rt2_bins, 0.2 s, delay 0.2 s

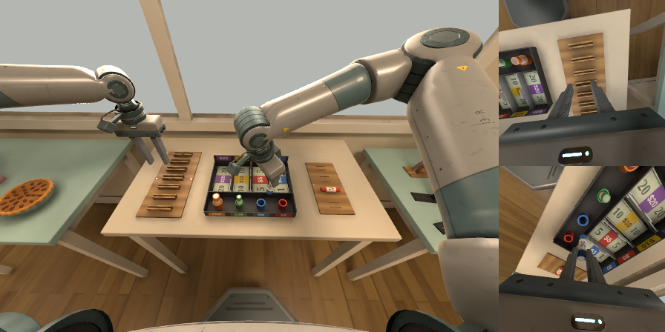R 485 -77 142, 21 -27 -94, 87 49 5, 21. L 555 326 168, 0 0 -100, 1 100 0, 44. Base. Head 0 47. Camera 136 2 585, 68 0 -73, 0 -100 0

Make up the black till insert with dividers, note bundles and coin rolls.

0 126 131 122 126 127 128 252 128 128 128 128 128 128 167 128 128 128 128 128
